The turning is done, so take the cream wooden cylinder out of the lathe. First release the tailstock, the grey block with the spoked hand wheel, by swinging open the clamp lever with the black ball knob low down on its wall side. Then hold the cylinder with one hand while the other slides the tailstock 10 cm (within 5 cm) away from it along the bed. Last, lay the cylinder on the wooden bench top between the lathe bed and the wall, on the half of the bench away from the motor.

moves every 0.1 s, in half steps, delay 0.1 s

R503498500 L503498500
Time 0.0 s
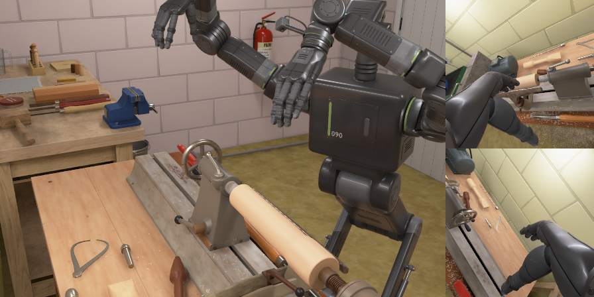C523 R473556580500600500438500422096t515488623i521606624m504606625r487607622l472604602e494564652 L537580499500600500562500578096t515512623i521394624m504394625r487393622l472396602e620566494

R501502496t500506501i500494501m500494500r500494500l500496502 L507504501504500504500
R498510487500502497500t500511501i500489501m500488500r500488500l500491504 L513512501509498508500
R490526470501508490500t500511501i500488501m500488500r500488500 L521524501514496517500
R480544452503512486500t500512500i500488500m500488500r500488500 L527534501521496524500
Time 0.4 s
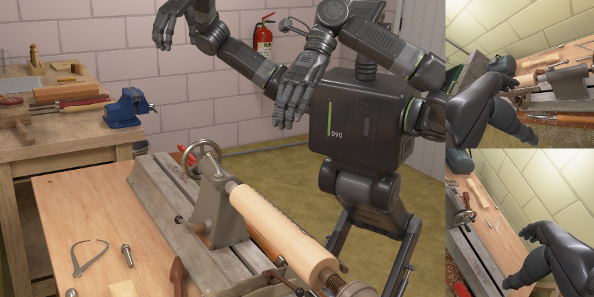C523 R472559577503600500436502423082t515498624i521595626m504596625r488596622l472597606e493565650 L539583499494600505561499579096t515512623i521394624m504394625r487393622l472396602e624569491

R471558438503514483500t500512500i500489500m500488500r500488500l501495503 L531542500526496528500
R467566431503514480500t500512500i500489500m500488500r500488500l501490503 L530544498527494527500
R467568428501516479500t500512500i500489500m500488500r500488500l501485503 L527542501527494527500
R465570430501516479500t500511500i500489500m500488500r500488500l500485501 L525542503526494528500
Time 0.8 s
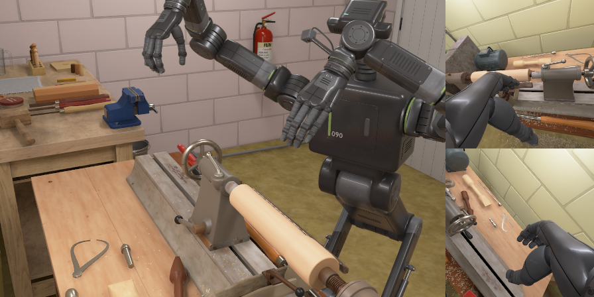C523 R465573563518598501429514431053t515512624i521580626m504581625r488581622l473585609e489567641 L544592500474594523558496581096t515512623i521394624m504394625r487393622l472396602e637582482

R468572430501516479500t500509500i500495500m500495500r500495500l500489500e488508446 L525544503526494528500
R471572430503516480500t500502500i500495500m500496500r500496500l500497500 L524546501526494528500
R477570432503516480500t500502500m500498500l500498500 L520548497527496527500
R481572434503516480500t500502499i500496499 L516548496527496527500
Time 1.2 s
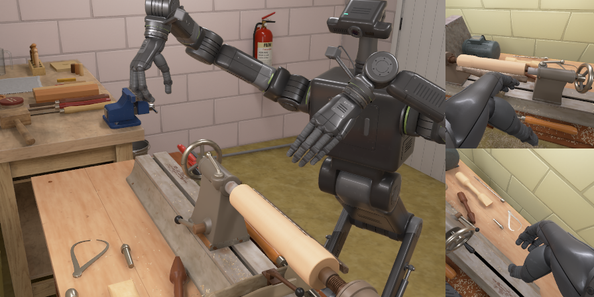C523 R459588548533594500425527440039t515519624i521573626m504573625r488574622l473576609e487570629 L547602501455581538556492582096t515512623i521394624m504394625r487393622l472396602e650596479

R487574437501516479500t501511498i500494499m500496499 L511548494526494528500
R489574439500516480500t500502500i500499500m500499500 L510548496526494528500
R495574442501516482500t500498501i500502501 L506550494526494528500
R499574443501516482500 L503552491526494528500
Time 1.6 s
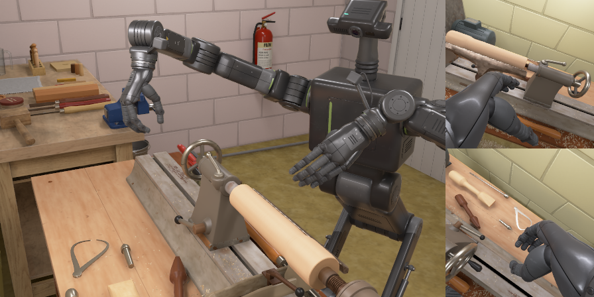C523 R457604534547588497424539449032t515524624i521570625m504571625r488573622l473575609e485576617 L548612500439561550555488583096t515512623i521394624m504394625r487393622l472396602e663610479

R505572446501514482500i500502500m500501500 L500552492526496528500
R508572449501514482500 L496552490526496528500
R511572452503514483500 L491554489526494528500
R512574450503514483500 L490556487526494528500
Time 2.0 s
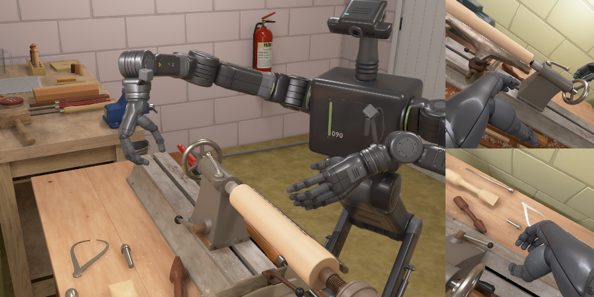C523 R458622522559580493425552458036t515521625i521572625m504572625r488573622l473575609e485583606 L546624497426534557555483582096t515512623i521394624m504394625r487393622l472396602e671622483

R512570453503514483500 L486554486524494527500
R514568455501514484500 L483554486526494525500
R510554465501512487500 L484546490523496522500
R508538477501508490500 L489536492516496518500
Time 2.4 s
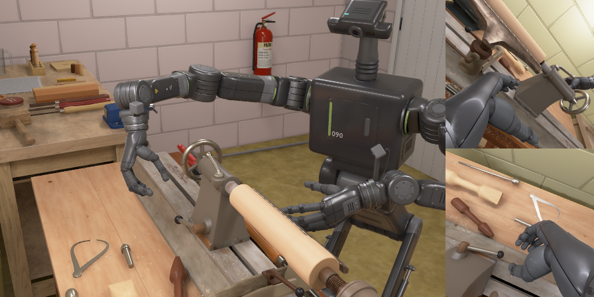C523 R461635512567573488428561466036t515521625i521572625m504572625r488573622l473575609e487591595 L542634494420511559556478580096t515512623i521394624m504394625r487393622l472396602e672634487

R506518489500504494500 L494520494509496511500
hold
L500498503501500501500
L500498503
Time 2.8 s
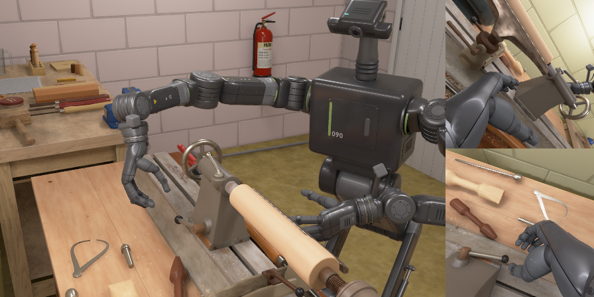C523 R461636511568572487429562467036t515521625i521572625m504572625r488573622l473575609e488593593 L542635494419506558556478580096t515512623i521394624m504394625r487393622l472396602e672638488

hold
hold
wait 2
R501494504 L501496504
hold
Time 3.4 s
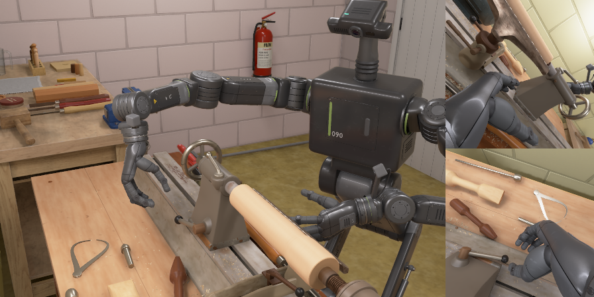C523 R461636511568572487429562467036t515521625i521572625m504572625r488573622l473575609e488593593 L542636494419506558556478580096t515512623i521394624m504394625r487393622l472396602e672638488

R503496503 L503496503
hold
hold
R507506501
R516514501
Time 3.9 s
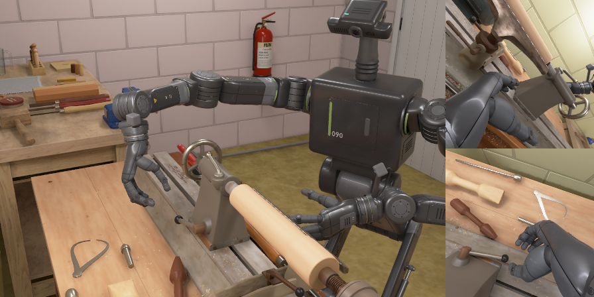C523 R462637511568572487429562467036t515521625i521572625m504572625r488573622l473575609e488593594 L542635494419506558556478580096t515512623i521394624m504394625r487393622l472396602e672637488

R524526498e495500517
R531534497e492504517 Le499494496
R534538497
R534540497
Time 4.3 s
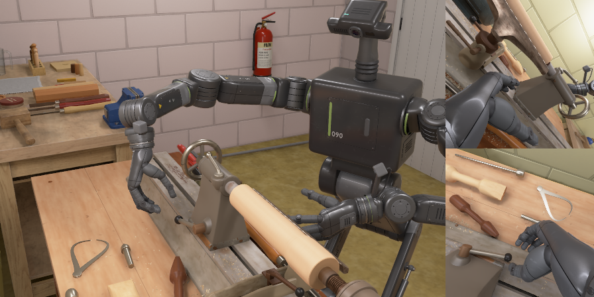C523 R468644511568572487429562467036t515521625i521572625m504572625r488573622l473575609e486594597 L542635494419506558556478580096t515512623i521394624m504394625r487393622l472396602e672637488

R531536497
R528532497t500504500i500497500m500497500r500497500l500498500
R523524497t500506500i500495500m500495500r500495500l500496500
R517516500i500495500m500495500r500495500l500496500
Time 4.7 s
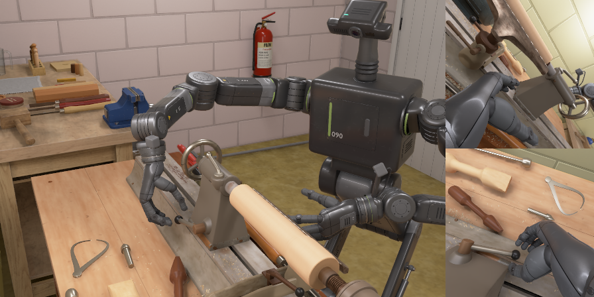C523 R473651509568572487429562467030t515524625i521570625m504570625r488570622l473573609e485596599 L542635494419506558556478580096t515512623i521394624m504394625r487393622l472396602e672637488

R510506501t500505500i500495500m500495500r500495500l500495500
Rt500505500i500495500m500495500r500495500l500495500
Rt500505500i500495500m500495500r500495500l500495500
Rt500504500i500494500m500495500r500495500l500495500
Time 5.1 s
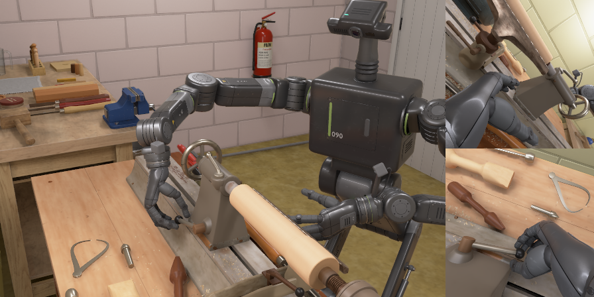C523 R474652509568572487429562467018t515531625i521564626m504564626r488564622l472567609e485597599 L542635494419507558556478580096t515512623i521394624m504394625r487393622l472396602e672637488

Rt500505500i500499500m500500499r500495500l500495500
Rt500505500r500495500l500494500
Rt500508497i500493498m500496499r500495500l500494500
Rt502523490i499483494m500490497
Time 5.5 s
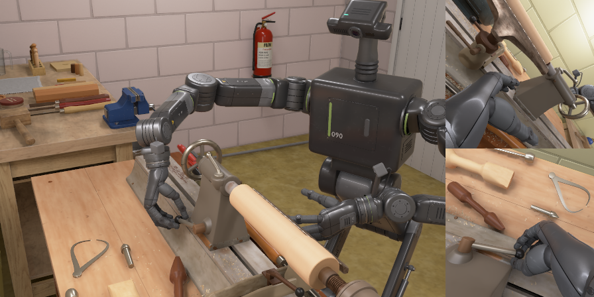C523 R474652509568572487429562467015t515534625i521564626m504565625r488558622l472560609e485597599 L542635494419507558556478580096t515512623i521394624m504394625r487393622l472396602e672637488

Rt504535481i499476490m501485495
Rt505537479i498476489m501486494
R499494501t503530485i498481492m501489495r500499500
R496486501500498503500t503530485i494485494m500488495
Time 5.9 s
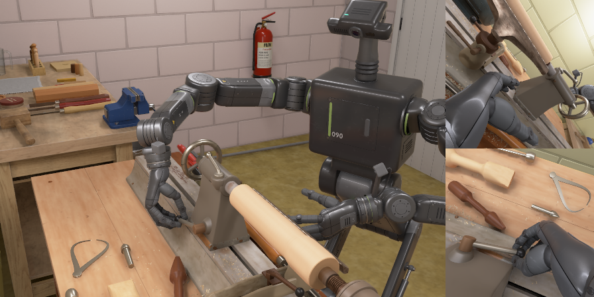C523 R475652510568572488429562467007t517537623i529556624m504562625r488556622l472558609e485597599 L542635494419506558556478580096t515512623i521394624m504394625r487393622l472396602e672637488

R496476501500496506500t502532483i492484493m500488495
R496468504500496508500t504532483i495481492m501486494l500499500
R496458504500496511500t504530485r500499500
R497450503502496513500t504528487i498481493l500499500
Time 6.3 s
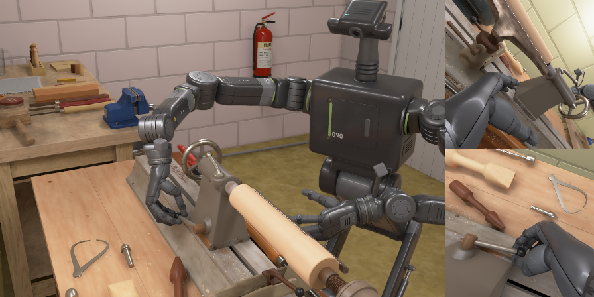C523 R475647509565576490427558465008t515538623i519560625m503562625r488555622l472557609e485593599 L542635494419506558556478580096t515512623i521394624m504394625r487393622l472396602e672637488

R497448503503494514500t505527488i501482493m502487495
R500446497502494516500t504526488m502488495
R503444489503494517500t501525489m501490496
R505444483503494517500t499523490i500484494m501492497
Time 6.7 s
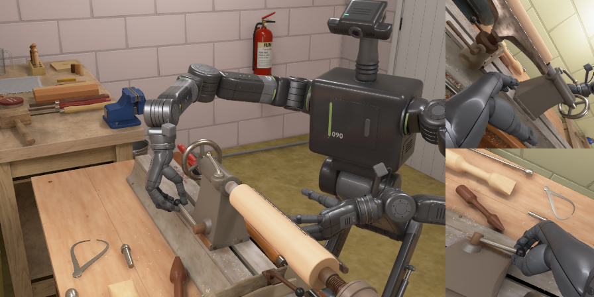C523 R475638509557582495422551463007t519537623i520560626m504559624r488554622l472556609e487587597 L542635494419506558556478580096t515512623i521394624m504394625r487393622l472396602e672637488

R510444479503494517500t498522491m501494498
R510448476503494517500t497521491
R512454473502494516500t495520492i500485494m501497499
R512460473502496513500t493519492m500498499 L500498503
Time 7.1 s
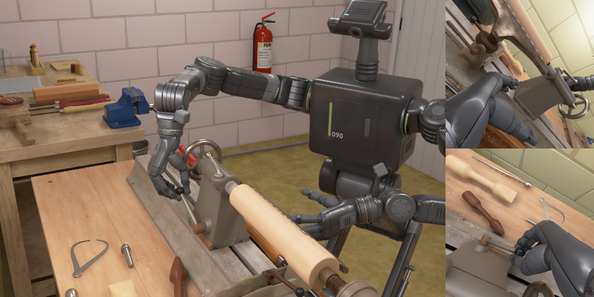C523 R477629504547588501419544462007t521537624i520561626m504556624r488554622l472556609e492581591 L542635494419506558556478580096t515512623i521394624m504394625r487393622l472396602e672637488

R511464474502496513500t492518493m500499500
R510470479500496511500t491518493i501483494
R507476484499498507500
R503482491
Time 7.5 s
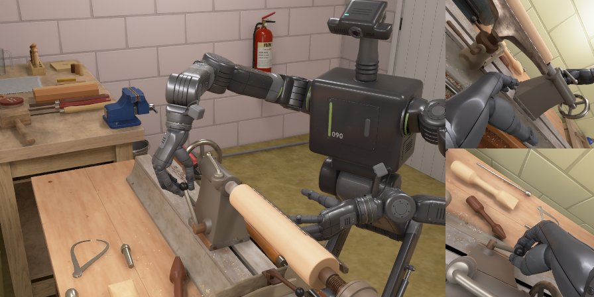C523 R479625500541591504416539461007t521537624i520562626m504556624r488554622l472556609e497579585 L542635494419506558556478580096t515512623i521394624m504394625r487393622l472396602e672637488

Rt490517493i500485495m501500500
Rt489517493
Rt489516493
R499486499t494511496i501488496
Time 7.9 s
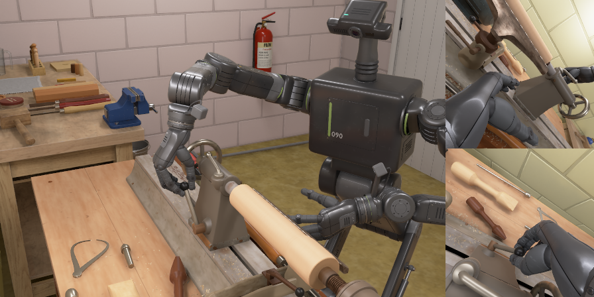C523 R480625499540592504416538462008t519537624i519562626m505557625r488554622l472556609e497579585 L542635494419506558556478580096t515512623i521394624m504394625r487393622l472396602e672637488

Rt498504499i501496499
Rt501500500i500501500m500501500r500501500l500501500
Rt500499500i500501500r500502500l500502500
Rt500499500i500502500m500502500r500503500l500503500
Rt499498499m500503499r500503500l500503500
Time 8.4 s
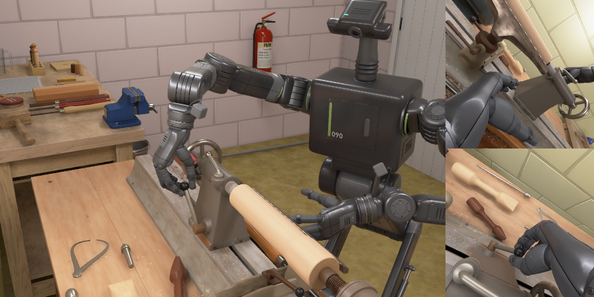C523 R479624499540591504416538461012t520534625i520565627m504558625r488556622l472558609e497579585 L542635494419507558556478580096t515512623i521394624m504394625r487393622l472396602e672637488

R500490497t499494499i500504499m500506499r500507500l500507500
Rt496488499i500507499m500511499r500509499l500511500
Rt496490500i501505499m500511499r500510500l501510500
Rt497495501m500507501r500509500l501508500
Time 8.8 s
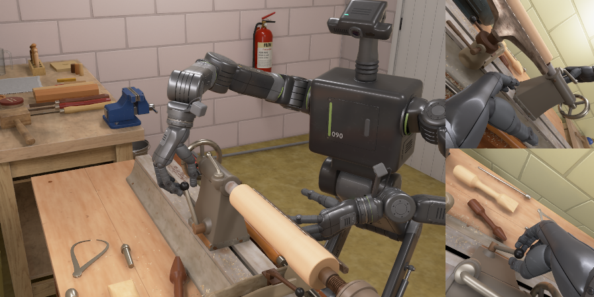C523 R479623499540592503416538460031t517524624i520571626m504570624r488565621l472569609e497579585 L542635494419506558556478580096t515512623i521394624m504394625r487393622l472396602e672637488

R500496503t498497501i501501500r500507500l500506500
R494488503t499493500i500507500m500505501r500510500l500509500
R487474502t499488500i500512500m500510500r500513500l500511500
R482452496499500499500t499484500i500516500m500515500r500515500l501513500
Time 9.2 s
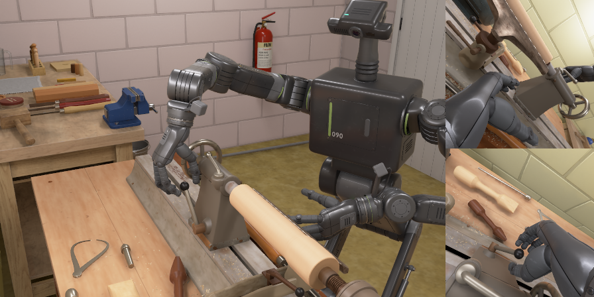C523 R479622499540592503416538460041t515519624i521575626m504576625r488575621l472578610e498578584 L542635494419506558556478580096t515512623i521394624m504394625r487393622l472396602e672637488

R483434492496500496500t500484500i500515500m500515500r500515500l500512499
R504420487490502490500t500490500
R528414483486504483500l500505498
R548414477480506478500
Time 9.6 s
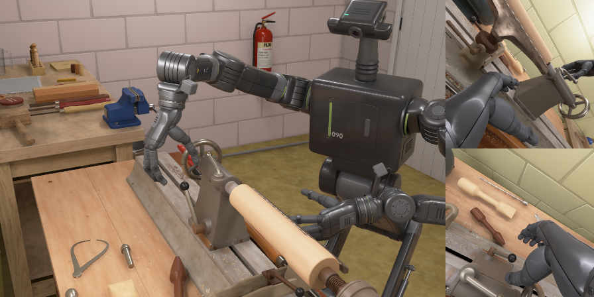C523 R478608496545589498418540459075t515502625i521592626m504592625r487592622l473591609e505575578 L542635494419506558556478580096t515512623i521394624m504394625r487393622l472396602e672637488

R561424472477506475500
R569444461474506472500
R570468448474506472500l499503499
R566502436477506475500
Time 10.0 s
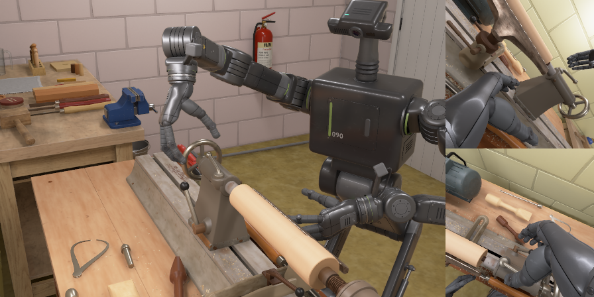C523 R491594487560578482424548455076t515501625i521592626m504592625r487593622l473591608e507573577 L542635494419506558556478580096t515512623i521394624m504394625r487393622l472396602e672637488

R561530426480506478500e507526479
R554550424481506482500e507536473 Le500498500
R550554432483504483500e511542469
R545560440489502486500 Le497506497
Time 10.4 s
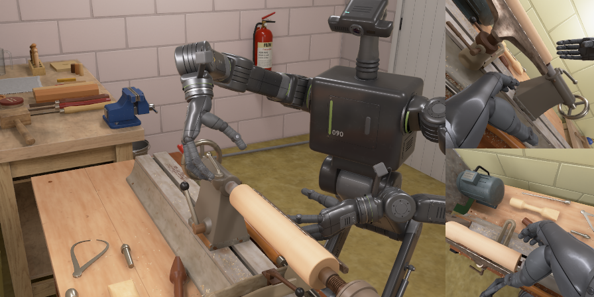C523 R505602469571563468431553450076t515501625i521592626m504592625r488593622l472594607e509580571 L542636494419507558556478580096t515512623i521394624m504394625r487393622l472396602e672637488

R542544449491502492500
R542534463494502497500
R539540471 L500502506
R536532474499502499500 L489498503
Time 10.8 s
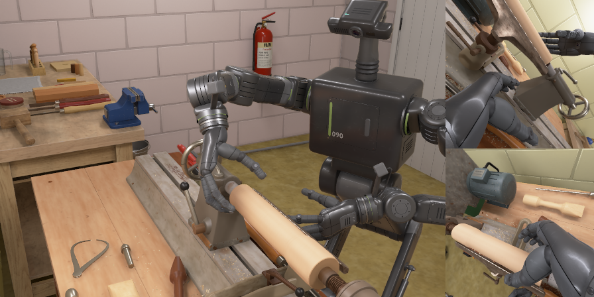C523 R513610460573559465433554449076t515502625i521592626m504592625r488593622l472594607e513585566 L542635494419506558556478580096t515512623i521394624m504394625r487393622l472396602e672637488

R535530476 L477498503
R531528480 L463498506
R528524483t500502500i500498500m500497500r500497500l500497501 L452496506
R521518487t500508500i500492500m500492500r500492500l500492502 L451496505
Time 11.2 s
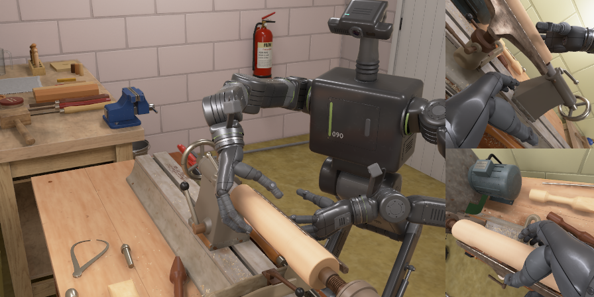C523 R521617454573558465433554449075t515502625i521592626m504592625r488592622l472593608e518588562 L535635494419506558556478580096t515512623i521394624m504394625r487393622l472396602e665640487

R515512493t500511500i500489500m500488500r500488500l500490501 L453496505
Rt500511500i500489500m500488500r500488500l500488500 L456496505
R503498503t500510500i500501500m500488500r500488500l500488500 L458496506
Rt500510500m500488500r500488500l500487500 L460498506
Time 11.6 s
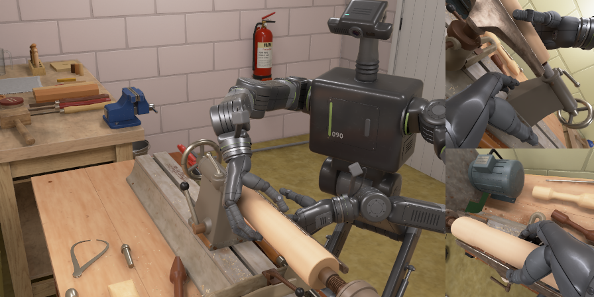C523 R522619452573558464432554450054t515513625i521584626m504580626r488579622l472580609e520590560 L526635495419506558556478580096t515512623i521394624m504394625r487393622l472396602e655642487

Rt500505500m500501500r500488500l500494500 L465498505
Rt501513498i500490500m500495498r500502500l500504500 L470498502
Rt503530492i500481498m500489496r500505500 L475496503
Rt504541485i500475496m501484495
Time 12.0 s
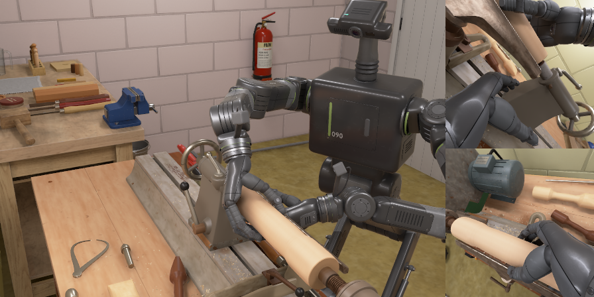C523 R523619452573558464433554449048t515518624i521584626m503579626r487574622l472577609e520590560 L518635495419506558556478580096t515512623i521394624m504394625r487393622l472396602e648643487

hold
Rt504541484i500472495m501481495r500493498l500497500
Rr500493499
hold
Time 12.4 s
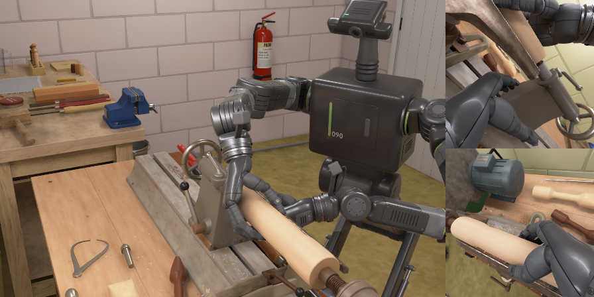C523 R523619452573558464432554450047t515520624i521584626m504578625r487572621l472575609e520590560 L518635495419507558556478580096t515512623i521394624m504394625r487393622l472396602e647644487

hold
L496498510
L493498516
L490498524
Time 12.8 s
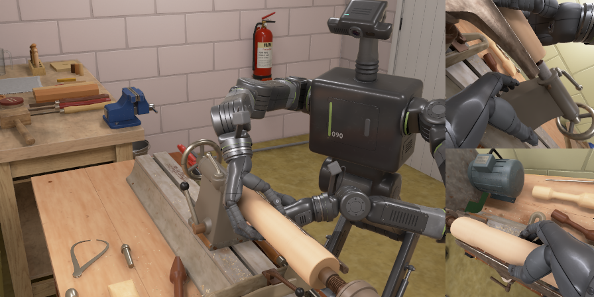C523 R523619452573558464432554450047t515519624i521584625m503578625r487571621l472575609e520590560 L517635497419506558556478580096t515512623i521394624m504394625r487393622l472396602e646645487

L489498528
L483498537
L476498550
L470498565
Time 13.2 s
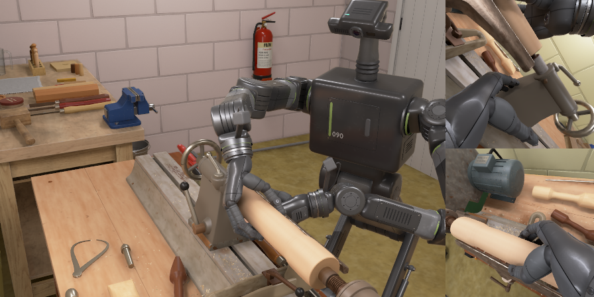C523 R523620452573559465432554450047t515519624i521584625m503578625r487571621l472575609e520589560 L516635501417508556553479582096t515512623i521392624m504389624r488391621l472396602e643650490

R501496504 L463498578m500506502r500503501
R500494506 L460498584i500503501m500508503
L460498584m500509503r500505502
L463498578i500504501m500509503
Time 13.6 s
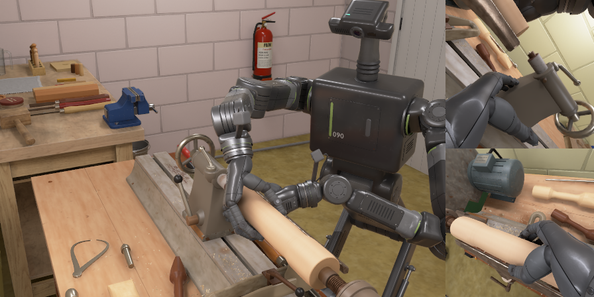C523 R523620452573558464432554450047t515519624i521584625m503578626r487571621l472575609e519589560 L509635514417508555552479583096t515512623i521393624m504390624r488392621l472396602e634656497

L467498571m499509503e461510520
R501494504 L475498557m499509503r500504501e472504512
R501496504 L482498544i500503501m499509502
Li500502501m500509502
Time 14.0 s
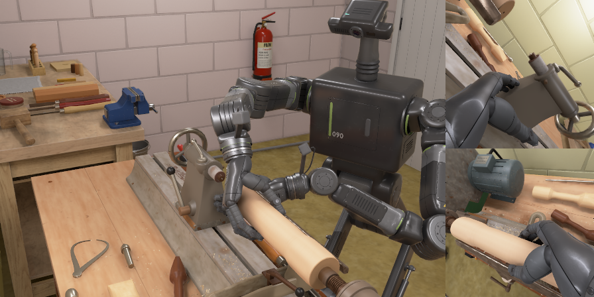C523 R523619452573558464432554450046t516519624i521584625m503578626r487571621l472575609e520589560 L506635521417508556553479582096t515512623i521395624m504392625r487394622l472396602e628659500

L493498521m500509502
Lm500509502
hold
R500496506 L496496516i499500500m500510502
R497494511 L503496511r500501500
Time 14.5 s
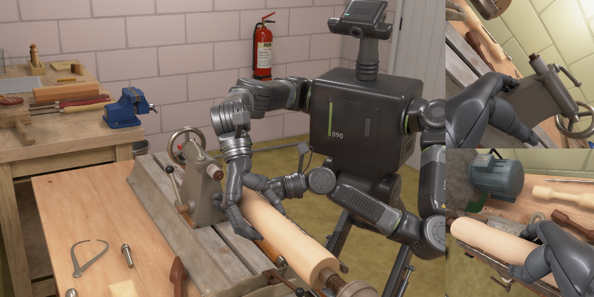C523 R523619452573558465432554450046t516519624i521584625m503578626r487571621l472575609e520589560 L505635521417508556553478582096t515512623i521395625m504392625r487394622l472396602e628659500

R493492521 L513496504
R486490531t502541484i499472495r501498500 L531498497i500499500m500510501
R481486534497500503500 L549498490r500499500
R465478530497504509500 L566498489i501499500m500502500r500498500
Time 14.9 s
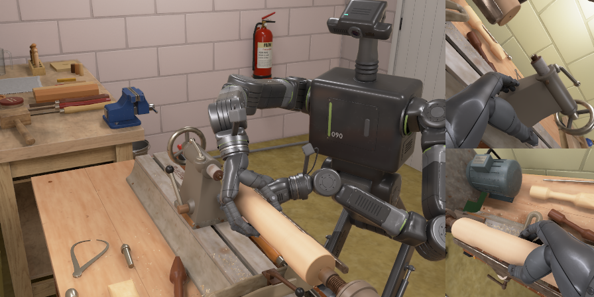C523 R520619457573559464432553450046t515520624i520584625m503578626r488571622l472575609e512587566 L511635520419507558555478580096t515512623i520395624m504402627r488395622l472396602e634659498

R448474525496510513500 L576498494m500494499
R432466521493516518500 L581500498m500492499
R427464521493516521500 L581498501
R422462522493516521500 L576498502
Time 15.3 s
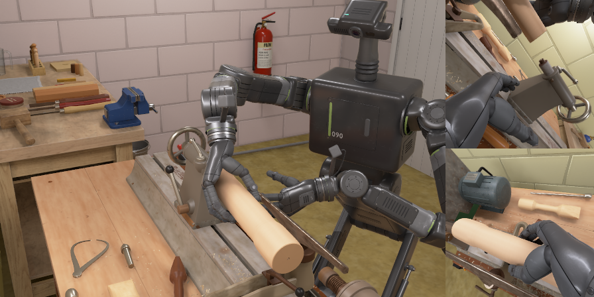C523 R505612461559567455420541456046t515520624i520584625m503578626r488572622l472575609e507582572 L530635519419507558555478580096t515512623i521394624m504395626r487393622l472396602e651658496

R421468526493516521500 L568498502
R417476533493516521500 L550498501m500499500
R417484542493516518500 L531498502
R414492550493514516500 L514498503
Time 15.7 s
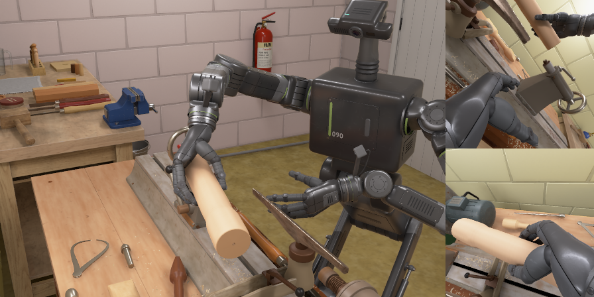C523 R487609468543573447411527464047t515519624i520584625m503578626r488572622l472575609e502578579 L539635518419507558555478580096t515512623i521394624m504394626r487393622l472396602e663656496

R413498558494512514500
R414506565494510514500
R417510567496510513500
R419510569497508511500
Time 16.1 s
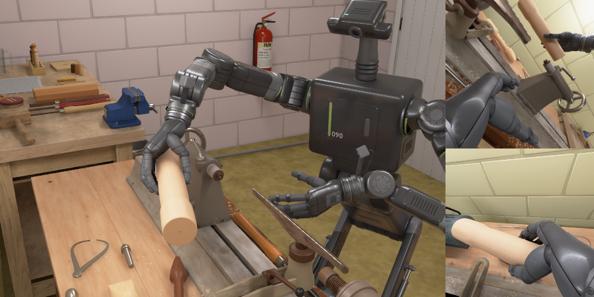C523 R470611479533575442406518470047t515519624i520584625m503578626r488572622l472575609e493577592 L539635519419507558556478580096t515512623i521394624m504394626r487393622l472396602e664655496

R419512572496508510500
R422516574496508510500
R427516577496508510500
R434518578496508510500e477504564
